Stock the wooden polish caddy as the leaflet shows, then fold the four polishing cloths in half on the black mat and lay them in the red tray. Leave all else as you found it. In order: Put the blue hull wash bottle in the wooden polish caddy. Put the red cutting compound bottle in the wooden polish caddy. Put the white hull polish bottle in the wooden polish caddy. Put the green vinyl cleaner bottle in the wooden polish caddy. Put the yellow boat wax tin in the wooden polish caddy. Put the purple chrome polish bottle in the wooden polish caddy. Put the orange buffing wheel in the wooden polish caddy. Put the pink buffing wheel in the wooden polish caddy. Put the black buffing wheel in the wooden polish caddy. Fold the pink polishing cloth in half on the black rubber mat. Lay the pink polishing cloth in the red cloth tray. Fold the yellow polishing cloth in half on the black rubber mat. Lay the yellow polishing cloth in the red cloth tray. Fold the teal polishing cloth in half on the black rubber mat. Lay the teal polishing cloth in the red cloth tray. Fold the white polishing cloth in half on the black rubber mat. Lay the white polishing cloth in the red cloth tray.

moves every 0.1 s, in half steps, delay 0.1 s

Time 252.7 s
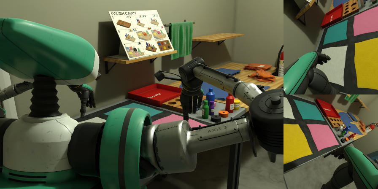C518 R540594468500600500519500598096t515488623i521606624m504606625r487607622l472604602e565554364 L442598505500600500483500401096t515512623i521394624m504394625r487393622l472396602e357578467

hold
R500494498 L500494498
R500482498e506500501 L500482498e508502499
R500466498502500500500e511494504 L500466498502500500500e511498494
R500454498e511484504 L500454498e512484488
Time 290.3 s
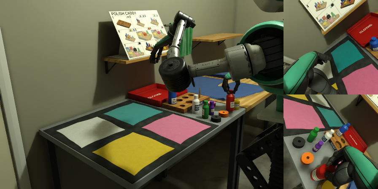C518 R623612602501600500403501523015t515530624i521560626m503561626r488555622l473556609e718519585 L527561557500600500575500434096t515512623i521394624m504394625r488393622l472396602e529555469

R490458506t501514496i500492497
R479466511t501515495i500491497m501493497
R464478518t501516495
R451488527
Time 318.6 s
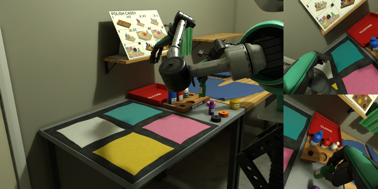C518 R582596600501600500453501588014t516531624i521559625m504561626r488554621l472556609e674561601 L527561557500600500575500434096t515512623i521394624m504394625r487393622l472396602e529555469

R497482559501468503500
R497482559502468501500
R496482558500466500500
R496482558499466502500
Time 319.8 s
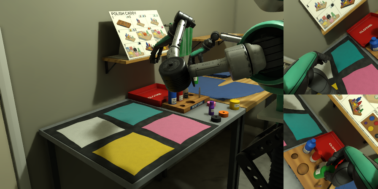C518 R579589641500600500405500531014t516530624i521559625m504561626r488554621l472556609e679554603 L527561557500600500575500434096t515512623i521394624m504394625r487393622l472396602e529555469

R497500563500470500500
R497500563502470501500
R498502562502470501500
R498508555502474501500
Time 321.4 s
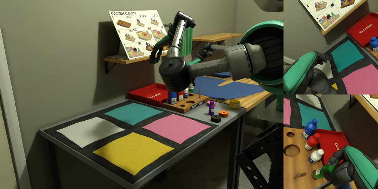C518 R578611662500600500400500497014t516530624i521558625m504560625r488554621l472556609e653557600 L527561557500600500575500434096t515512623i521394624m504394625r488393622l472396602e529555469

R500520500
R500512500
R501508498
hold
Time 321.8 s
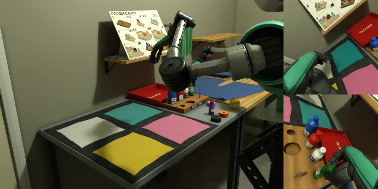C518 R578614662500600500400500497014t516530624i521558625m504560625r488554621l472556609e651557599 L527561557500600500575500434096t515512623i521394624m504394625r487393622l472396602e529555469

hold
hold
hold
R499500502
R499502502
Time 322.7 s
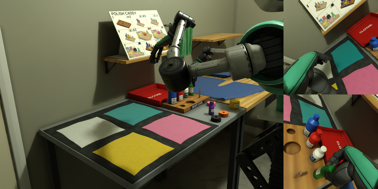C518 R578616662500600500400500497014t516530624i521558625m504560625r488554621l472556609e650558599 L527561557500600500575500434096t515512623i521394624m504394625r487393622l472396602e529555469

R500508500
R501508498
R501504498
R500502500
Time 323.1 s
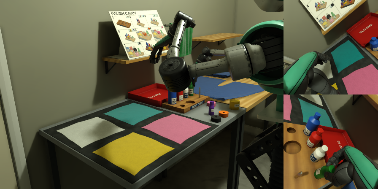C518 R578618662500600500400500497014t516530624i521558625m504560625r488554621l472556609e650558598 L527561557500600500575500434096t515512623i521394624m504394625r488393622l472396602e529555469

hold
hold
hold
R500502500
R501506498
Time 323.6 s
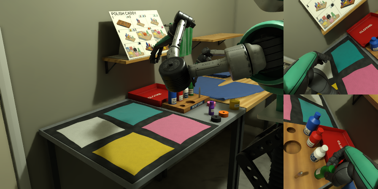C518 R578618662500600500400500497014t516530624i521558625m504560625r488554621l472556609e649558598 L527561557500600500575500434096t515512623i521394624m504394625r488393622l472396602e529555469

R501508498
R500508500
hold
hold
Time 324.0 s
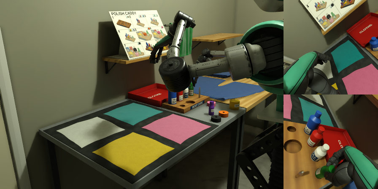C518 R578620662500600500400500497014t516530624i521558625m504560625r488554621l472556609e648558598 L527561557500600500575500434096t515512623i521394624m504394625r488393622l472396602e529555469

hold
Rt501512496i499494498m501494497
Rt500504499i500498499m500498499
Rt500499500i500501500m500501500r500501500l500501500
Rt500499500i500501500m500501500r500502500l500502500
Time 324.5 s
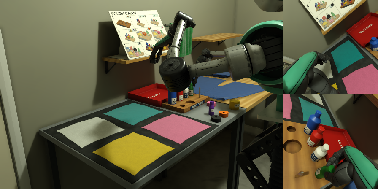C518 R578620662500600500400500497016t516529624i521559625m504561625r488554621l472556609e648558598 L527561557500600500575500434096t515512623i521394624m504394625r487393622l472396602e529555469

Rt500498500i500502500m500502500r500503500l500503500
Rt500498500i500502500m500502500r500503500l500503500
Rt500495500i500508500m500506500r500507500l500507500
Rt500491500i500512500m500510500r500517500l498515500
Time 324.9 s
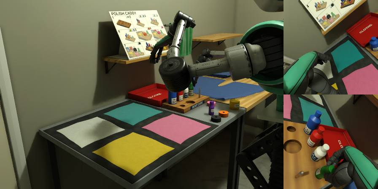C518 R578619662500600500400500497022t516526624i522563625m504564626r488558621l472560609e648558598 L527561557500600500575500434096t515512623i521394624m504394625r488393622l472396602e529555469

Rt499494500l499514500
Rl501510500
Rl501505500
Rl501502500
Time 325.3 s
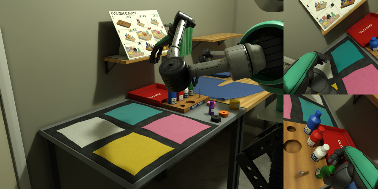C518 R578619662500600500400500497038t515520624i522573625m504573626r488574621l472575609e648558598 L527561557500600500575500434096t515512623i521394624m504394625r488393622l472396602e529555469

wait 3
R501494498
R501488498
R500480500
R500470500
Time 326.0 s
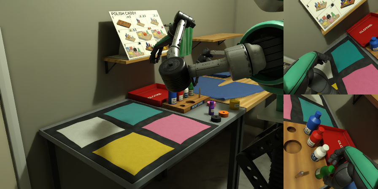C518 R578618662500600500400500497038t515520624i522573625m504573626r488574621l472575609e650558598 L527561557500600500575500434096t515512623i521394624m504394625r487393622l472396602e529555469

R501460498e521488512
R504458498t500499500i499501500m500501500r500501500l500501500e523486512
R512462491500498500500e538496511
R523468481502494501500t500498500i500502500m500503500r500502500l500503500e558506512
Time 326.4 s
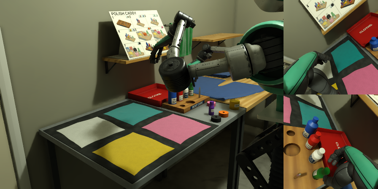C518 R579610662500600501400500497039t515520624i521574625m504573626r487574621l472576609e655556601 L527561557500600500575500434096t515512623i521394624m504394625r487393622l472396602e529555469

R540480468503490502500t500497500i500503500r500503500l500503500e585512509
R552486456506488501500t500498500i500502500
R562492446508486502500t500496500i500504500m500504500r500504500l500504500
R566498439508486502500t500498500i500502500m500502500r500502500l500502500
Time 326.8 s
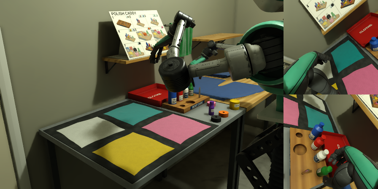C518 R587606654499600505401500489044t515517624i521576625m504576626r487577621l472579609e676559602 L527561557500600500575500434096t515512623i521394624m504394625r487393622l472396602e529555469

R570500437508484502500t500494500i500506500m500506500r500505500l500505500
R569500439508484502500t500498500i500502500m500502500r500502500l500502500
R569504439506484501500t500494500i500506500m500506500r500506500l500506500
R568510440506484501500t500498500i500501500m500501500r500502500l500502500
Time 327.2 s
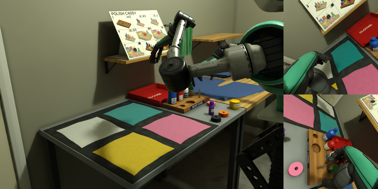C518 R600606643497599511402499480053t515513624i521581625m504581626r487581621l472583609e693556599 L527561557500600500575500434096t515512623i521394624m504394625r488393622l472396602e529555469

R569516443506484501500t500493500i500506500m501506500r500506500l501503500
R569520443508486502500t501498500i500502500m501502500r500502500l500501500
R567524442507486504500t501494500i500506500m500506500r500506500l500505499
R567528442505486503500t500498500i500502500m500502500r500502500l500503500
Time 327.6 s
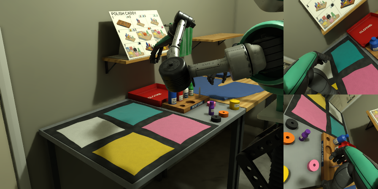C518 R616609629494598517405499468062t515508624i521586625m504586626r487586621l472587609e714541591 L527561557500600500575500434096t515512623i521394624m504394625r487393622l472396602e529555469

R565528446505486503500t500494500i500506500m500506500r500506500l501504499
R562528446506486501500t500497500i500502500m500502500r500502500l500502499e529440471
R554528456506488501500t500495500i500505500m500505500r500505500l500504498e525462473
R542530465505492503500e517476480
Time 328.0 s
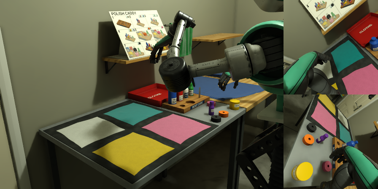C518 R630615617490597521409500458072t515503625i521590626m504590626r487591621l473591609e721528585 L527561557500600500575500434096t515512623i521394624m504394625r488393622l472396602e529555469

R528532477502494501500t500497500l499505498
R515534486500496500500
R505530496
R501526498
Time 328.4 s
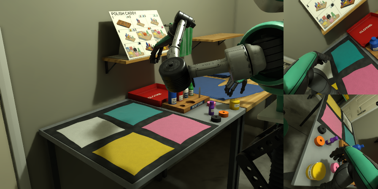C518 R635622613488597523411499455079t515500625i521593626m504593626r487594621l473592608e721528584 L527561557500600500575500434096t515512623i521394624m504394625r487393622l472396602e529556469

R501518498
R501510498
R500504500
hold
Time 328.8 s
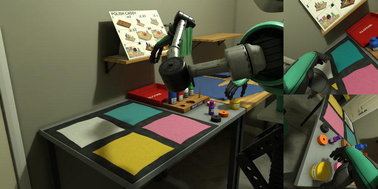C518 R635626613488597522411499455079t515500625i521593626m504593626r487594621l473592608e721529585 L527561557500600500575500434096t515512623i521394624m504394625r487393622l472396602e529556469

hold
R500500500
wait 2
R500504500
R500510500t500501500i500499500m500499500r500499500l500502499
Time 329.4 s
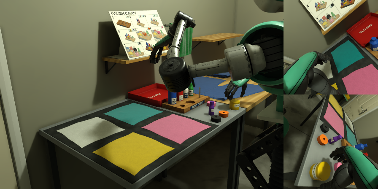C518 R635626613488597522411499455079t515500625i521593626m504593626r487594621l473592608e721529585 L527561557500600500575500434096t515512623i521394624m504394625r488393622l472396602e529556469

R500516500t500504500
R500520500t500502500l500501500
R502524501t500503500i500499500r500499500l499502499
R502524501t500507500i500496500m500497499r500498500
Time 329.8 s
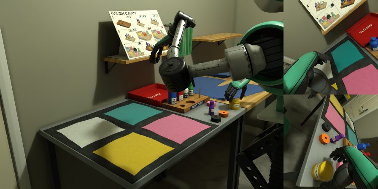C518 R635631613488597522411499455075t515502625i521592626m504593626r487593621l473592608e720532586 L527561557500600500575500434096t515512623i521394624m504394625r488393622l472396602e529556469

R500524500503500499500t500501500i500499500m500500499
R500522500t500505500i500497500m500498500
R502518501t500497500i500501500m500500501l501497501
R502512501
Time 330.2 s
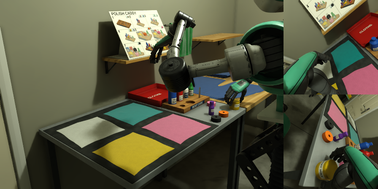C518 R635635613488596524411500454069t515506625i521590626m504591625r487591621l472593608e719535587 L527561557500600500575500434096t515512623i521394624m504394625r487393622l472396602e529556469

R500506500i500501500
hold
hold
Rt500502500i500498500m500498500r500497500l499495501
Rt500504500i500496500m500495500r500495500l499493501
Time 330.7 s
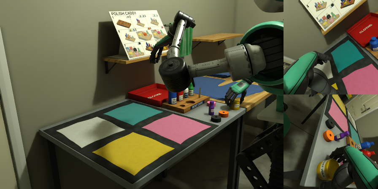C518 R635636613488596524411500455072t515504625i521590626m504591626r487591621l473589609e719535588 L527561557500600500575500434096t515512623i521394624m504394625r488393622l472396602e529556469

Ri500496500r500495500l500493501
Rt500504500i500496500m500495500r500495500l500495500
Rt500504500i500496500m500495500r500495500l500496500
Rt500504500i500496500m500495500r500495500l500496500
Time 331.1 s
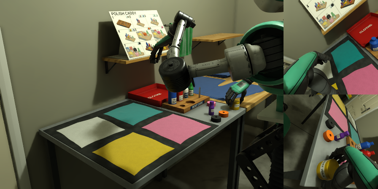C518 R635636613488596524411500455061t515508625i521585626m504584626r487584621l473581609e719535588 L527561557500600500575500434096t515512623i521394624m504394625r488393622l472396602e529556469

Rt500504500i500495500m500494499r500495500l500496500
Rt500504500i500495500m500494499r500495500l500496500
Rt500504500i500495500m500494500r500495500l500496500
Rt500499500i500495500m499500500r500495500l500496500
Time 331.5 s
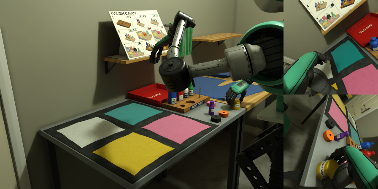C518 R635636613488596524411500455053t515512625i521580626m504579625r487579621l472577609e719535588 L527561557500600500575500434096t515512623i521394624m504394625r488393622l472396602e529556469

Ri500495500m500501500r500495500l500496500
Rt500502500i500499500m500499500r500496500l500499500
Rt500510499i500497499m500496499l500501500
Rt501517498i500495499m500494499
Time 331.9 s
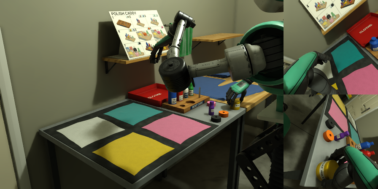C518 R635636613488596524411500455051t515512625i521577626m504578626r487573621l472573609e719535588 L527561557500600500575500434096t515512623i521394624m504394625r487393622l472396602e529556469

Rt501519498i500492499
Ri500491499m500494499
Rt501518498i499489499m500492499r500498500l500498500
hold
Rm501492498
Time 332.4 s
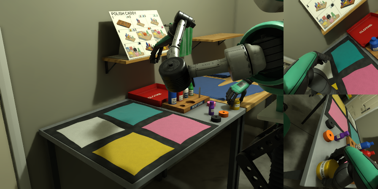C518 R635636613488596524411500455049t516514625i521577626m503578626r487572622l472573609e719535588 L527561557500600500575500434096t515512623i521394624m504394625r488393622l472396602e529556469

hold
R500494500
R500488500
R500480500
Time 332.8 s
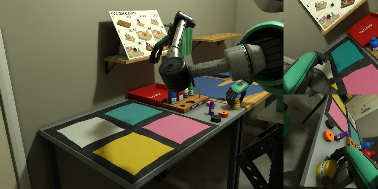C518 R635636613488596523411500455049t516513625i521577626m504577626r487571622l472572609e719535587 L527561557500600500575500434096t515512623i521394624m504394625r488393622l472396602e529556469

R500472500
R500462500t500519497i500490498r500498500
R500456500
R496458500
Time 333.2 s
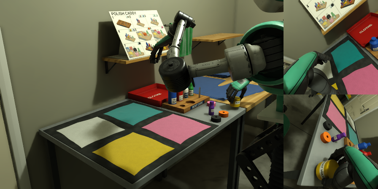C518 R635629613488596524411500455049t516513625i521577626m504577626r487571622l472572609e720530586 L527561557500600500575500434096t515512623i521394624m504394625r487393622l472396602e529556469

R487462502500498500500
R475470503500494500500
R463478504500492500500
R449488504498488499500
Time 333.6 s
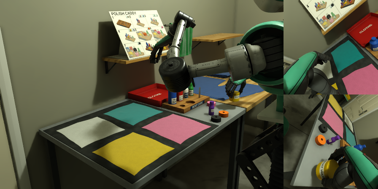C518 R632622614488596523412500452049t516513625i521577625m504577625r487571622l472572609e720531586 L527561557500600500575500434096t515512623i521394624m504394625r488393622l472396602e529556469

R438494507498486499500
R432496508500486500500
R430496507502486501500
R431496506502486501500
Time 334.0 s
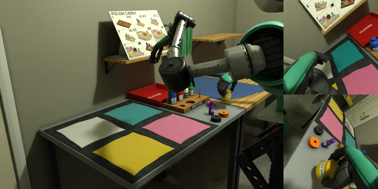C518 R618621615486597521417500444049t516513625i521577625m504577625r487571622l472572609e713544592 L527561557500600500575500434096t515512623i521394624m504394625r488393622l472396602e529556469

R431496506500484500500
R430496507500484500500
R430496507499486502500
R432496508501486503500
